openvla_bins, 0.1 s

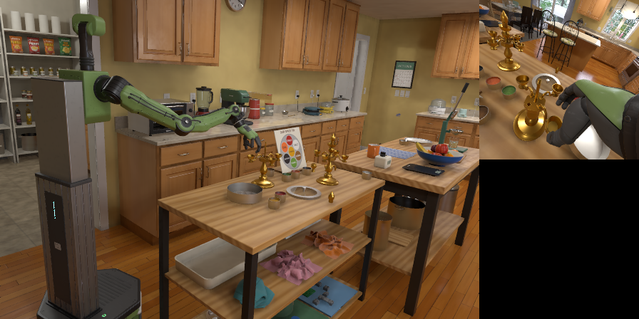R 66 -58 1872, 6 88 46, 79 24 -56, 58, tips 15 10 124, 23 83 125, 6 83 125, -10 40 66. Base. Camera 640, 5 -96 -26

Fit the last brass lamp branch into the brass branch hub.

128 128 128 128 128 128 155 128 128 128 128 128 128 128 128 128 128 128 128 128 128 128
